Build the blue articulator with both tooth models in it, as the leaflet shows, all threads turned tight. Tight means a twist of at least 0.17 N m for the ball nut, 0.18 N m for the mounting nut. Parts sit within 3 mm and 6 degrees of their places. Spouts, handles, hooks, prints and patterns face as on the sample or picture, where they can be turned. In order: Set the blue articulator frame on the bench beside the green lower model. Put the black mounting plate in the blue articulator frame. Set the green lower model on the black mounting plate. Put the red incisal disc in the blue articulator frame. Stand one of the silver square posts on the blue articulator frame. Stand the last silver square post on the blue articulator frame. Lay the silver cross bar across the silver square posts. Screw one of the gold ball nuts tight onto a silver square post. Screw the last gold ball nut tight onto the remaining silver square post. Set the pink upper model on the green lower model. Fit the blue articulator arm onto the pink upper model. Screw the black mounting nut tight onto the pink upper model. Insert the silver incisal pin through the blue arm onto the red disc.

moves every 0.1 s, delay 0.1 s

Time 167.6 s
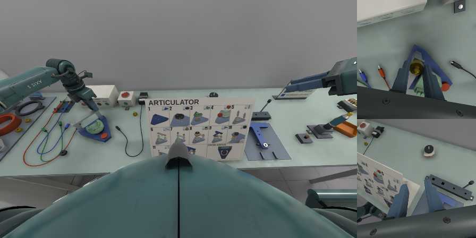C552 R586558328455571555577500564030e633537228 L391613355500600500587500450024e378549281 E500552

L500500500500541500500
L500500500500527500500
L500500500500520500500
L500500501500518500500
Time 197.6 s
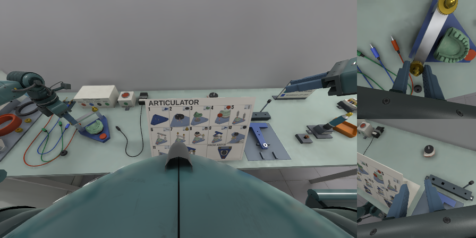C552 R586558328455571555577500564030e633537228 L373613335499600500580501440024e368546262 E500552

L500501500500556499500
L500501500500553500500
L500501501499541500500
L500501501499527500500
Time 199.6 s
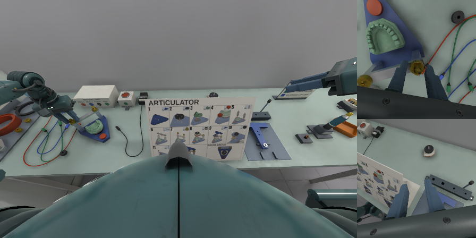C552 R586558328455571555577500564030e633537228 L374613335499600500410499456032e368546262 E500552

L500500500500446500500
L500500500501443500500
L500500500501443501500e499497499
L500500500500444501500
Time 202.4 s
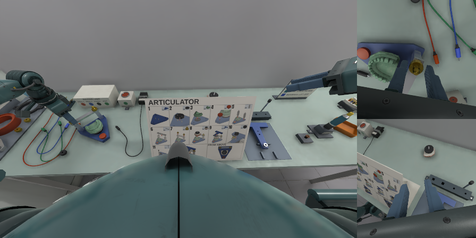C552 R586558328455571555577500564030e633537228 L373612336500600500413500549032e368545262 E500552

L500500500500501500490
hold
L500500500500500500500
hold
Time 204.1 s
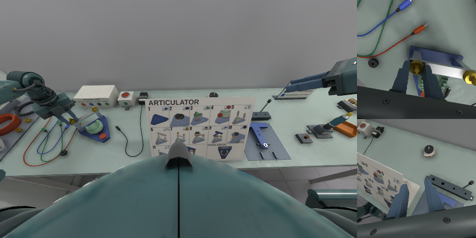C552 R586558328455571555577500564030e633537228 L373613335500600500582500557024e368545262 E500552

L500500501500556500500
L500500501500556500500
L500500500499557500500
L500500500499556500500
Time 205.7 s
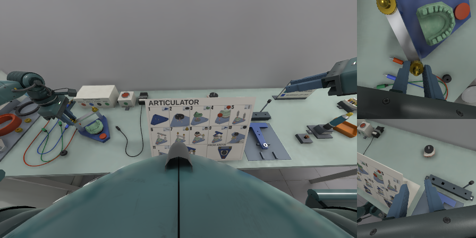C552 R586558328455571555577500564030e633537228 L373613335499600500520500402024e368545262 E500552

L500500500500521500500
L500500500500534500500
L500500500499547500500
L500500500499555500500
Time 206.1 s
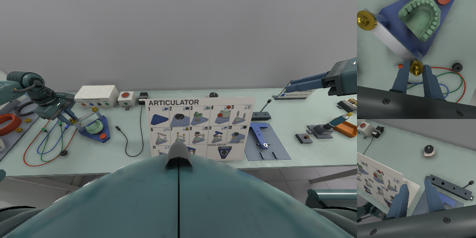C552 R586558328455571555577500564030e633537228 L373613335499600500468500405024e368546262 E500552

L500500500499554500500
L500500500500540500500
L500500500500527500500
L500500500499520500500
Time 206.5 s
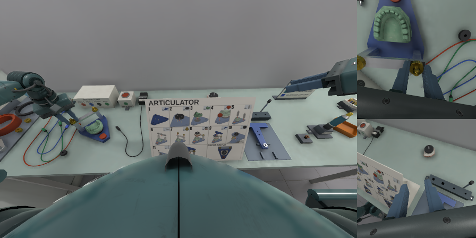C552 R586558328455571555577500564030e633537228 L373613335499600501419500442024e368546261 E500552

L500500500499519500500
L500500500500518500500
L500500500500517500500
L500500500500511500500
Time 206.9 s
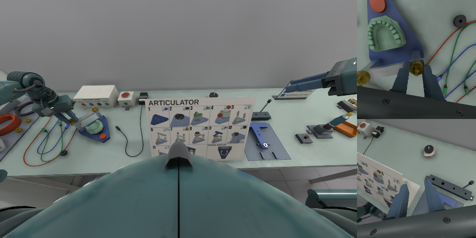C552 R586558328455571555577500564030e633537228 L374613335499600500406499466024e368546262 E500552

L500500501500504500508
hold
L500500500
hold
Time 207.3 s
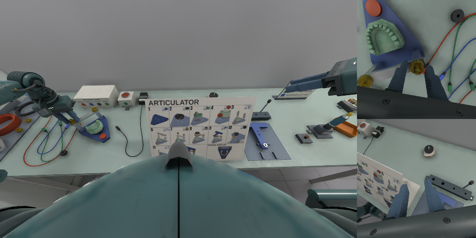C552 R586558328455571555577500564030e633537228 L374613335499600500405499469032e368546262 E500552

L500500500500496500500
L500501500500476500500e500498502
L500501500500456500500
L500499500500446500500
L500500500500443500500
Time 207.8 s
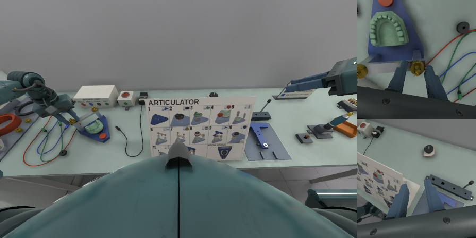C552 R586558328455571555577500564030e633537228 L374613336499600500427500432032e368545262 E500552

L500500500501443501500
L500500500501444501500
L500500500501444500500
L500500500500446500500
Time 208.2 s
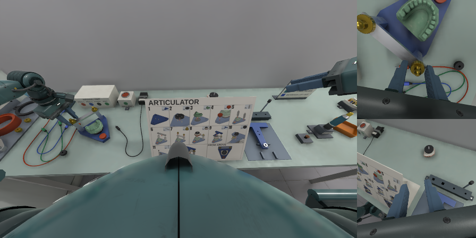C552 R586558328455571555577500564030e633537228 L374613336499600500502500400032e368546262 E500552

L500500500500459500500
L500500500500473500500e500498501
L500500500500481500500
L500500500500482500500
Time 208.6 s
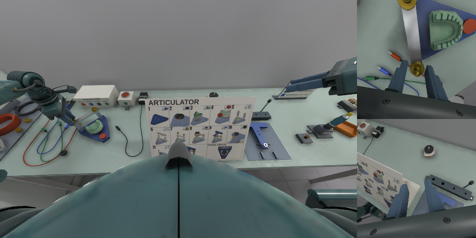C552 R586558328455571555577500564030e633537228 L373613336499600500554500416032e368545262 E500552

L500500500500482500500
L500500500500482500500
L500500500501481500500
L500500500501481501500
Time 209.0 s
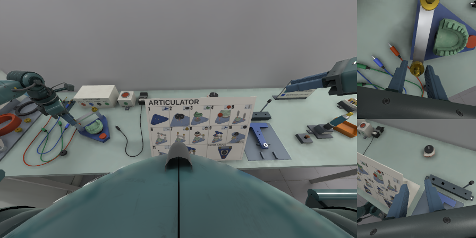C552 R586558328455571555577500564030e633537228 L373613336500600500575500434032e368545262 E500552

L500500500500482501500
L500500500500482500500
L500500500500482500500
L500500500500479500500
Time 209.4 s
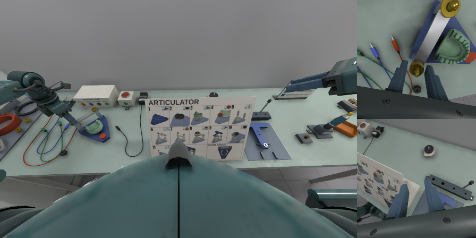C552 R586558328455571555577500564030e633537228 L373613336499600500590501457032e368546262 E500552

L500500500500466500500
L500500500500452500500
L500500500501446500500
L500500500501444501500e500498501
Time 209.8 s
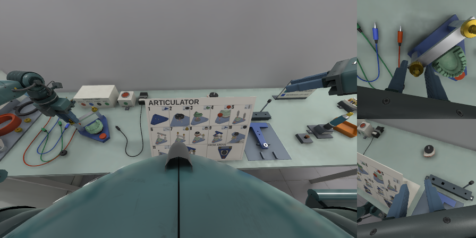C552 R586558328455571555577500564030e633537228 L373613336500600500599500513032e368546262 E500552

L500500500500444501500
L500500500500444500500
L500500500501444500500
L500500500501444500500
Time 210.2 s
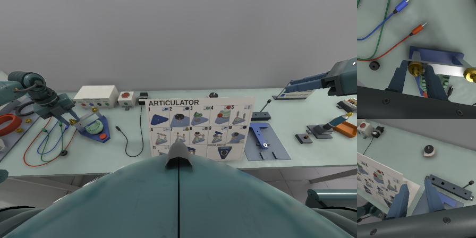C552 R586558328455571555577500564030e633537228 L373614335500600500557500582032e368546262 E500552

L500500500500443500500
L500500500500443500500
L500500500500444501500e500498502
L500500500500444501500
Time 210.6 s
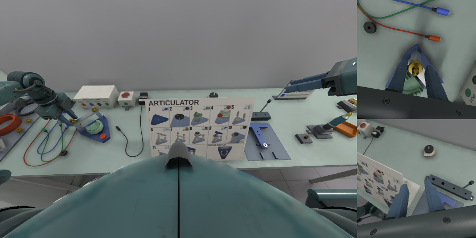C552 R586558328455571555577500564030e633537228 L374614335500600500477500597032e368546262 E500552

L500500500501443500500
L500500499501447500500
L500500500500468500500
L500500500500488500500
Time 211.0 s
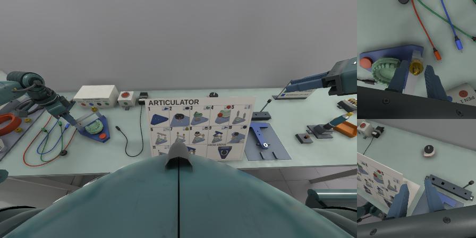C552 R586558328455571555577500564030e633537228 L373613335499600501415499553032e368546262 E500552

hold
hold
L500500500500500500490
hold
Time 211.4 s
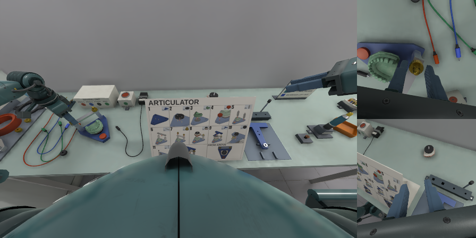C552 R586558328455571555577500564030e633537228 L373613335499600500413499550032e368546261 E500552

hold
hold
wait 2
L500500500499524500500
L500500500499547500500
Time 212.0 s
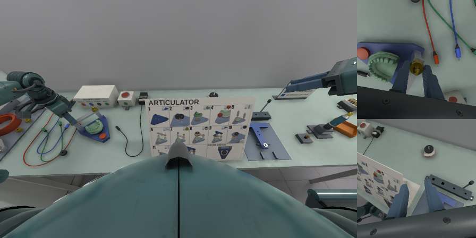C552 R586558328455571555577500564030e633537228 L373613335499600500415499553024e368546262 E500552

L500500500500555500500
L500500500500556499500
L500500500499557500500
L500500500499557500500
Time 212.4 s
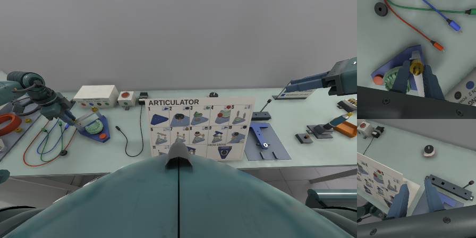C552 R586558328455571555577500564030e633537228 L373613335500600500480500598024e368546262 E500552

L500500500500557500500e500497502
L500500500500556499500
L500500500499556500500
L500500500499556500500
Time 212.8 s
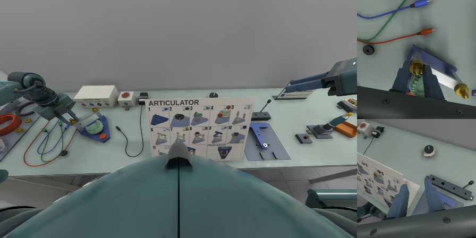C552 R586559328455571555577500564030e633537228 L373614335500600500560500580024e368546262 E500552

L500500500500556500500
L500500500500555499500
L500500501499556500500
L500500501499555500500
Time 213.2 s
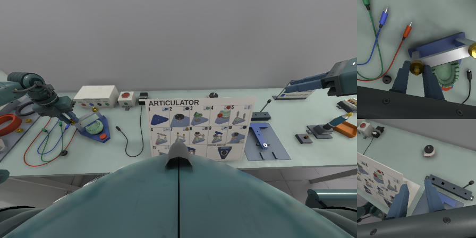C552 R586559328455571555577500564030e633537228 L373614335500600500600500510024e368546262 E500552

L500500501500542500500
L500500501500526500500
L500500501500520500500
L501500501500519500500
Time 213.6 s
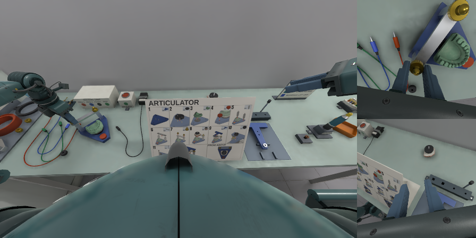C552 R586559328455571555577500564030e633537228 L373614335499600500590501456024e368546262 E500552

L501500501500518500500
L501500500500518500500
L501500500500518500500
L500500501500519499500
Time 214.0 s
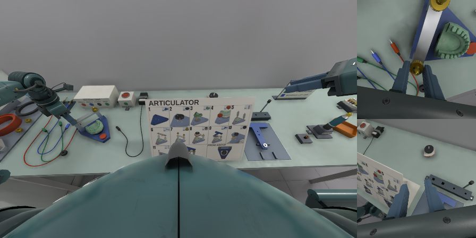C552 R586559328455571555577500564030e633537228 L373614335499600500574501433024e368546262 E500552

L500500501500519499500e499495499
L501500501500518500500
L501500500500518500500
L500500500500519500500
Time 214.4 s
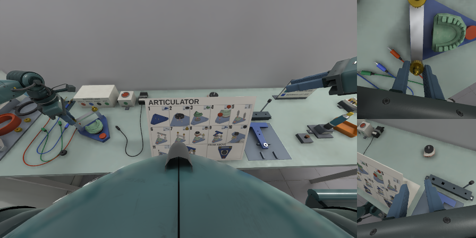C552 R586558328455571555577500564030e633537228 L373613335499600500553500415024e368544262 E500552

L500500500500518500500
L500500500500518500500
L500500500500519499500
L500500500500519499500
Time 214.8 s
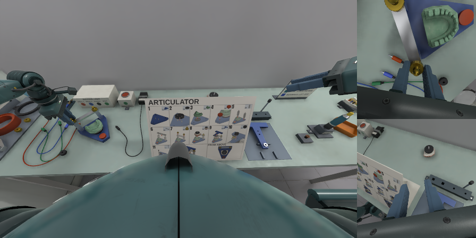C552 R586558328455571555577500564030e633537228 L374613335499600500527500404024e368544262 E500552

L499499500500518500500
L500499500500521500500
L500499500500534500500
L500500500500548500500
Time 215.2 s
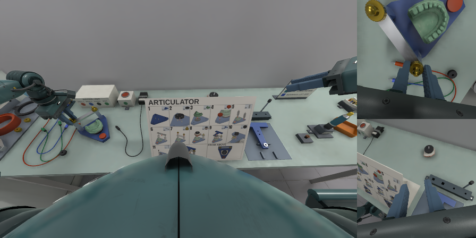C552 R586558328455571555577500564030e633537228 L374613335500600500495500400024e368545262 E500552

L500500500500555500500
L500499500499555500500
L500499501499557500500
L500500501500553500500
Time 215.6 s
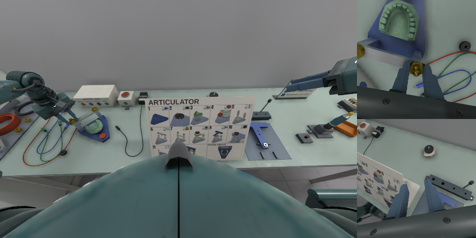C552 R586558328455571555577500564030e633537228 L374613335499600500425499434024e368545262 E500552

L500500500500532500500
L500501500500512500508
hold
hold
